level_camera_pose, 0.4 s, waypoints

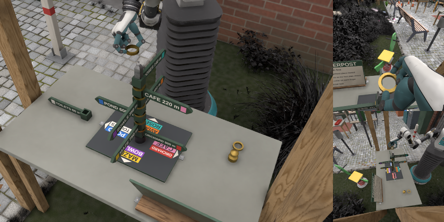R -88 692 922, 36 83 -42, -76 0 -65, 27, tips 16 19 107, 16 77 108, 6 46 62, -10 43 56, -22 42 51. Base. Camera 1187, 3 73 68, 100 -4 0
R478673481536583458424500435027t500500500i500500500m500500500r500500500l500500500 B500500500

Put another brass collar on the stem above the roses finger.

R482678479539583459428500431012t501509498i502490497
